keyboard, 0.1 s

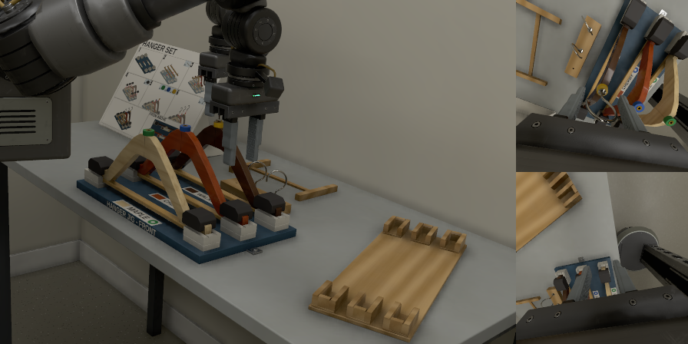R 0 316 1069, 0 100 0, -73 0 -68, 40. L -53 318 1421, 0 100 0, -57 0 -82, 59. Base. Camera 1359, 3 30 95, 100 -9 0

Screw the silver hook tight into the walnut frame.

L> q12
